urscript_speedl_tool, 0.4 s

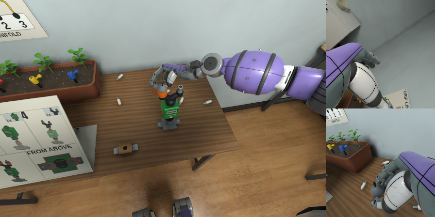R -28 427 369, -66 65 -38, -50 0 87, 21, tips 15 27 124, 24 62 125, 6 63 125, -10 42 57. L -447 -107 102, -51 11 86, 83 -20 52, 96, tips 15 12 123, 21 -106 124, 4 -106 125, -13 -107 122. Base. Head -13 58. Camera 561, 0 85 53, 100 0 0

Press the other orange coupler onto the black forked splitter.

speedl(in_tool([0.146, -0.093, -0.197, -0.11, -0.01, 0.09]), a=5) # right
rq_move(238) # right
set_thumb([0.000, 0.000, 0.000]) # right
set_index([0.000, 0.000, 0.000]) # right
set_middle([0.000, 0.000, 0.000]) # right
set_ring([0.000, 0.000, 0.000]) # right
speedl(in_tool([0.000, 0.000, 0.000, 0.00, 0.00, 0.00]), a=5) # left
rq_move(0) # left
set_thumb([0.000, 0.000, 0.000]) # left
set_index([0.000, 0.000, 0.000]) # left
set_middle([0.000, 0.000, 0.000]) # left
set_ring([0.000, 0.000, 0.000]) # left
set_base([0.000, 0.000, 0.000])
set_head([0.00, 0.00])
